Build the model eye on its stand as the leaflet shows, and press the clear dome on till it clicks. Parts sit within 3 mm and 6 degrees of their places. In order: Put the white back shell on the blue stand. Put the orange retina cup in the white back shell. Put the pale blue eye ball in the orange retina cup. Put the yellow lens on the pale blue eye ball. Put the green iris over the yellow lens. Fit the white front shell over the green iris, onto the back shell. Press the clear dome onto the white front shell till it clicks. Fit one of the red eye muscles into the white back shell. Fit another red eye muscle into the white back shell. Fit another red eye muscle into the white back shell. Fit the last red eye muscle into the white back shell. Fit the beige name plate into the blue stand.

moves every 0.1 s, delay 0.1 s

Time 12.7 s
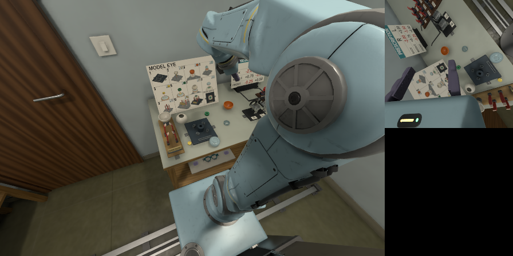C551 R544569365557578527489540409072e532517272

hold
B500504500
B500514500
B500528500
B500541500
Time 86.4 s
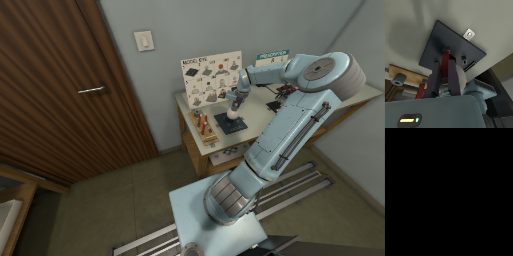C551 R565633392499600499590501457015e584544323

hold
hold
R500500500500500500511
hold
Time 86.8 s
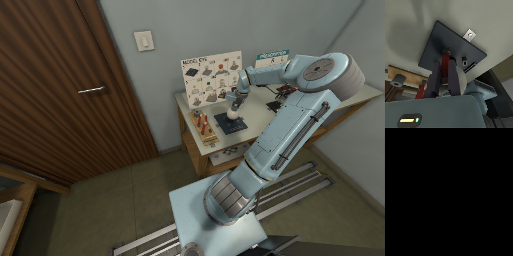C551 R565634392499600499590501457016e584545323

hold
hold
hold
hold
R501490500
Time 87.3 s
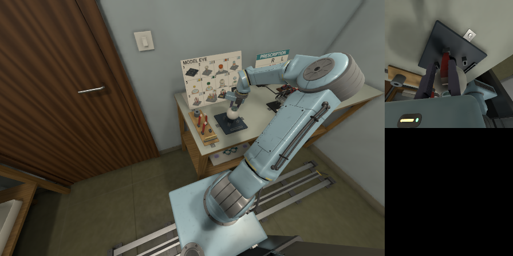C551 R565634392499600499590501457026e584545323

R502479499
R502469499500502500500
R501465499500504500500
R496472497500506499500
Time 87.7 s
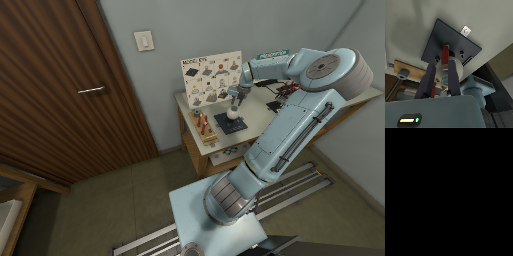C551 R566624392499600500589501455026e582541319

R490481495500508499500e491490491
R479490491500511500500
R472495487501514500512
R468497486501516499500
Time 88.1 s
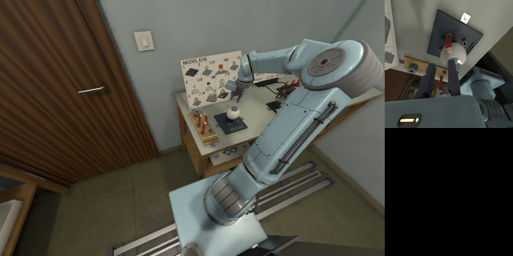C551 R558616388500600501580501440026e574534314

R470499486500517499500
R470501487500517500500
R470502487501517500500
R470504486501517499500
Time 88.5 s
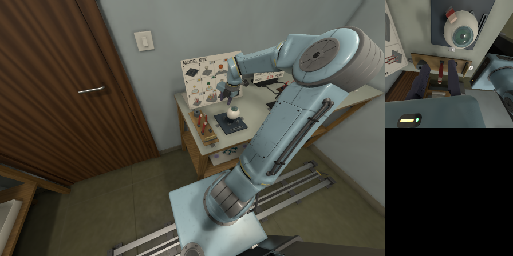C551 R546616383501600501564500423038e567530312

R469506485500517499500
R467510485500517499500
R466513485500516500500
R471512487500511500500
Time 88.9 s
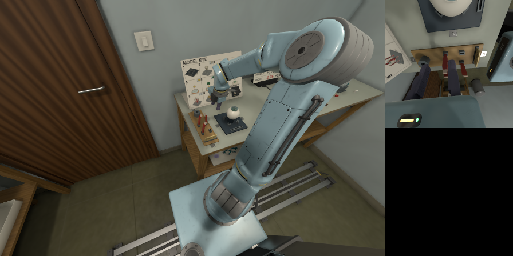C551 R532620376503600501542500409038e558527311

R479510491500506500500
R488506495500503500500
R495503498
hold
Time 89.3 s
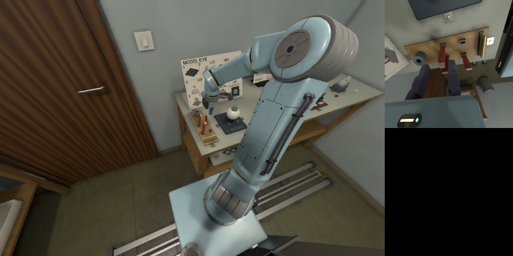C551 R524623373503600500534499406038e553526312

hold
R500500500
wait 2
R497508504501501499500
R494516507502501499500
R495521505
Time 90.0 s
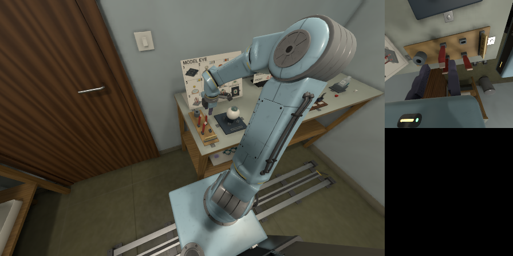C551 R523625373503600501533500406038e553527314

R499522501e505509517
R500517501e505508513
R501512501
R500506501
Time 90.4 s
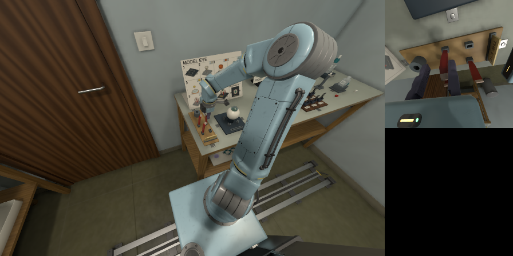C551 R522634374504600502533501406038e554530321

hold
hold
R500499500500500500474
hold
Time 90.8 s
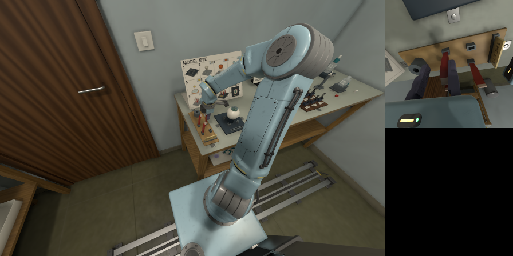C551 R522635375504600502533501406038e555531322

hold
hold
hold
hold
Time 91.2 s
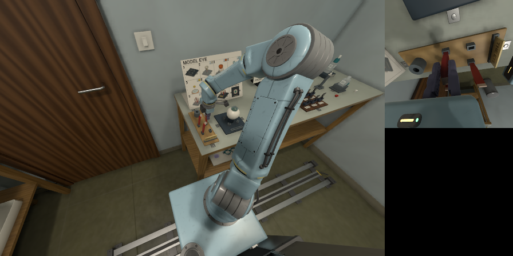C551 R522635375504600502533501406015e555531322

R500500500500500500495
hold
hold
hold
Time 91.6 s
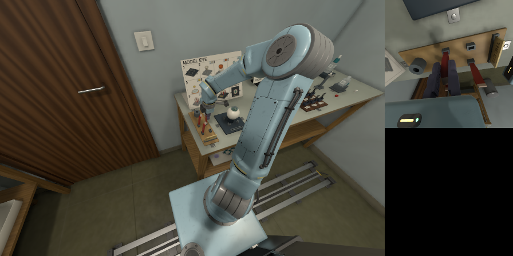C551 R522635375504600502533501406015e555531322

hold
R499490500
R501480499500501500500
R513479495500504500500
R527485491500508500500
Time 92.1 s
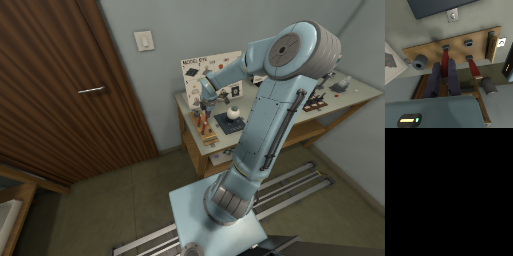C551 R523629375504600502532501405015e554529319

R537490486499513501500
R542494484499516501500
R542496485500518501500
R540496487500518501500
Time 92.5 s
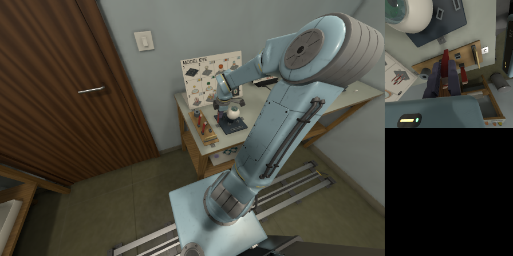C551 R539625368503600501511501401015e555525307

R539496488499518501500
R539497490499519501500
R541497494500519501500
R540498500500517501500
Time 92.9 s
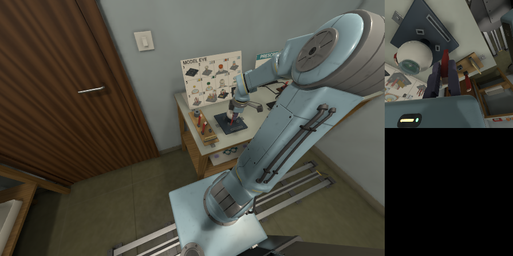C551 R557624364501600500482500402015e557523300

R534502512500516500500e521509508
R525507523500514500500e525513518
R510510526500509500500
R499510523500506500500
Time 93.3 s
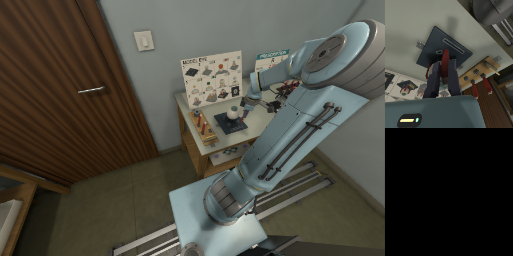C551 R570626371500600500460499409015e566527305

R496507515
R499503507501501500500
hold
hold
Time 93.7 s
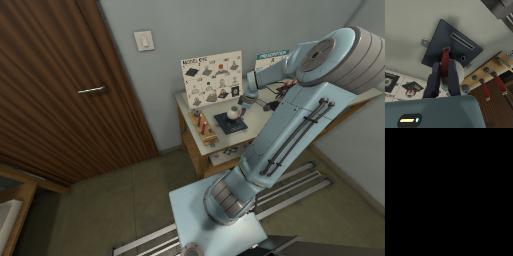C551 R569628376500600500457500410015e568529309

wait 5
R499500501
R498502501499500501500
R499504501
R500504501
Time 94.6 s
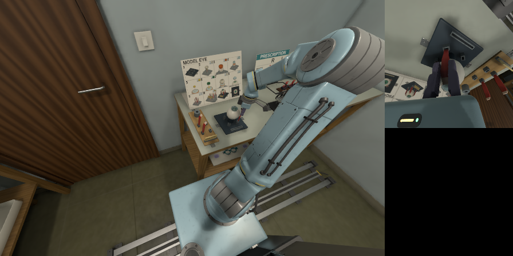C551 R569629376499600499457499410015e569530310

R499505500
R499506500
R500506500
R500505500
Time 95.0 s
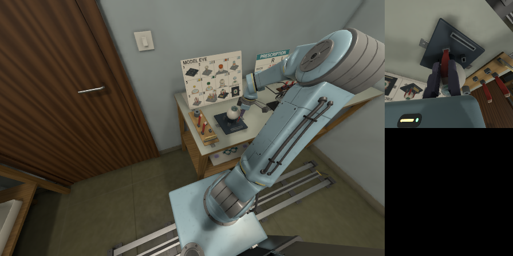C551 R568631376499600499457499410015e569530311

R500505500
R500506500
R500506500
hold
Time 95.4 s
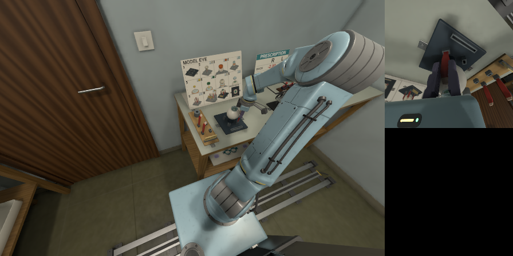C551 R568633376499600499457499410015e570531312

hold
hold
R500500500500500500511
hold
hold
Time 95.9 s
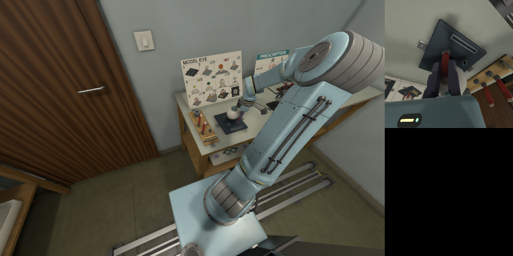C551 R568634376499600499457499410017e570532313

hold
hold
hold
R500490499
R500478498500502500500
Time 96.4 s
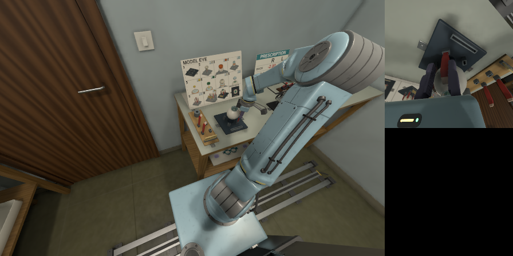C551 R568633376499600499457499410026e570532312

R499467498500507500500
R497464498500512500500
R491471498500516500500
R484482499499520500500
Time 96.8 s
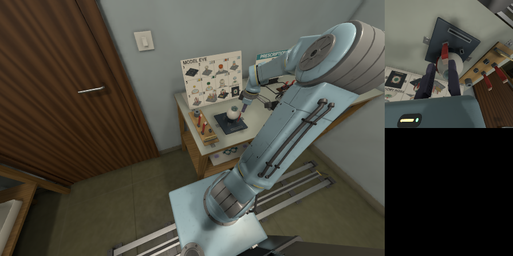C551 R567619375499600500445499416026e564527306

R477492500499525499500
R471496500500529499512
R469498500500532500500
R470499500499533500500
